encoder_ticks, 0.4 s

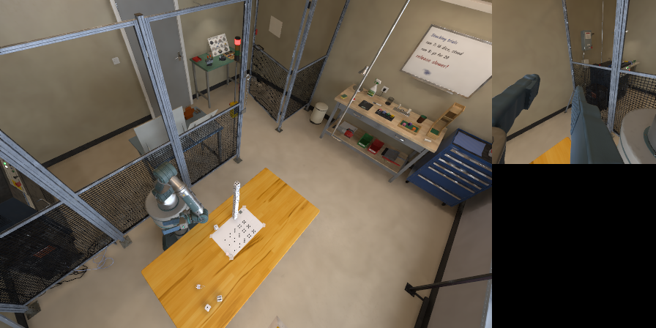R joints -9 16 126 -51 109 -6, 303 -139 590, -55 -83 -11, -74 54 -39, 57. Torso joints 381. Base. Camera 959 -202 1926, -38 48 -79, 72 69 8
1943,2226,3481,1471,3293,1983,57,381,0,0,2048

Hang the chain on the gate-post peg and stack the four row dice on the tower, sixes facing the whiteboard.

1975,2348,3492,1621,3303,2227,57,381,0,0,2048
